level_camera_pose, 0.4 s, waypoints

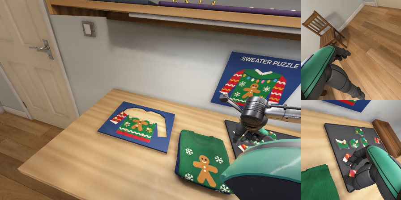R 400 391 339, 0 100 1, 90 0 43, 22, tips 15 29 124, 24 65 126, 6 66 125, -10 40 66, -22 39 60. L -563 327 -187, 0 100 1, 85 0 -53, 96, tips 15 12 123, 21 -106 124, 4 -106 125, -13 -107 122, -28 -104 102. Base. Head -34 27. Camera 494, 5 56 83, 100 -8 0
R600598335500600501590500543022t500500500i500500500m500500500r500500500l500500500 L359582203500600501585500447096t500500500i500500500m500500500r500500500l500500500 B500500500 E500500

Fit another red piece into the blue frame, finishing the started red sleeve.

R616606324500600500592500540022l500500499
